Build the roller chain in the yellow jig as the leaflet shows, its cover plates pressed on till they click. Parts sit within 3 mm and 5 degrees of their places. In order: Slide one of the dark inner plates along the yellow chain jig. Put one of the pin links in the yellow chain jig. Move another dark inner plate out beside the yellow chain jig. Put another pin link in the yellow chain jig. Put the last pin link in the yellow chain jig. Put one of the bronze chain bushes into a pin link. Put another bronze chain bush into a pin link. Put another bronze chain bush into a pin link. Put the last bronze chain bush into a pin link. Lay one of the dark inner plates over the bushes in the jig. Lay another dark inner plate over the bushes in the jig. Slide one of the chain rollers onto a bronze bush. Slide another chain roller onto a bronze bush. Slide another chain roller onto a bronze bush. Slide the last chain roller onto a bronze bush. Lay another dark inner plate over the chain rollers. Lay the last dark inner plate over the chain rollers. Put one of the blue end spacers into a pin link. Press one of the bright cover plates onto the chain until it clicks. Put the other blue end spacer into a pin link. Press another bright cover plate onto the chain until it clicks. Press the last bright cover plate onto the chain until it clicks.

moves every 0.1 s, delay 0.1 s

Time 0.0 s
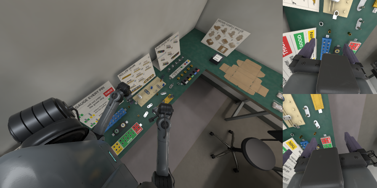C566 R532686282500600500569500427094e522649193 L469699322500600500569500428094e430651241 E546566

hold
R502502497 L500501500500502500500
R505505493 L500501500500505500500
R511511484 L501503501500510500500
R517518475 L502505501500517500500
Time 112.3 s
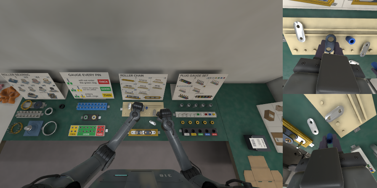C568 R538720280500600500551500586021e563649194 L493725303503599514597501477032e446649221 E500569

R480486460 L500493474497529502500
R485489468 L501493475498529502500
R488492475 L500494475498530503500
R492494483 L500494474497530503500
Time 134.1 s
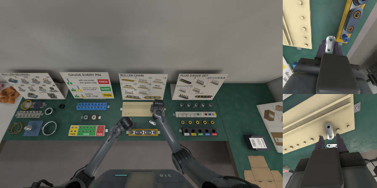C568 R530722295501600491598497480041e553650217 L474716266501600500499500400028e424647193 E500569

hold
hold
Re505501499
hold
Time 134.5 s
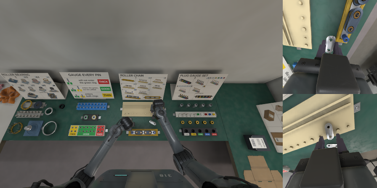C568 R530722295501600491598497480041e555650216 L474716266501600500499500400028e424647193 E500569

hold
R500500500500500500500e503500503
R499502500500500502494e501500502 L500500498
R503505501501501506500e495500496 L504501494
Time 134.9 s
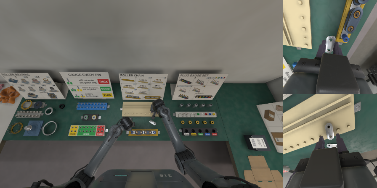C568 R529722296501600492598497480041e557650216 L474716266501600500499500400028e424647193 E500569

R503509501503502512500 L508502487
R503515501504503518500 L511502480
R501518500504503518500 L513503476
R499518499503501510500 L514503476
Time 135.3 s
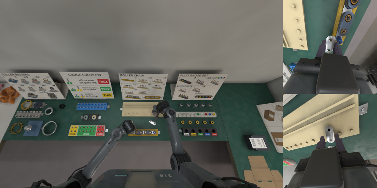C568 R531726296484599496596515477035e550650213 L477717261501600500499500400028e420647193 E500569

R498515500 L512505479
R499509501 L508508486
R500506500500501500465 L504510492
L503509496
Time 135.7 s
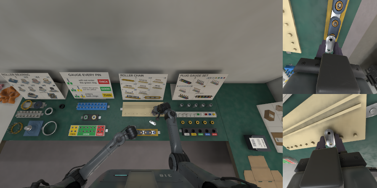C568 R530732296475597499594524477034e548649213 L482720252501600500499500400028e414646194 E500569

L501509499
L500509501
L499508501
L499509500
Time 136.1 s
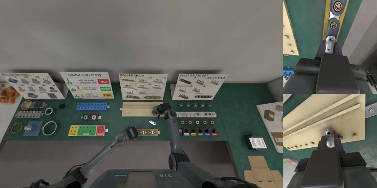C568 R530733296475597499594524476028e548649213 L482723251501600500499500400028e414646196 E500569

L499510500500500500500
hold
L499508500
L499505500
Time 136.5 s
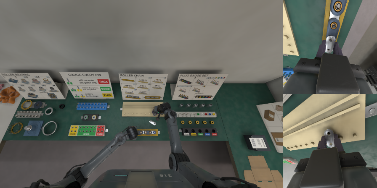C568 R530733296475597499594524476028e548649213 L482723251501600500499500400028e415646196 E500569

L499502501
L499499501
L499497501
hold
hold
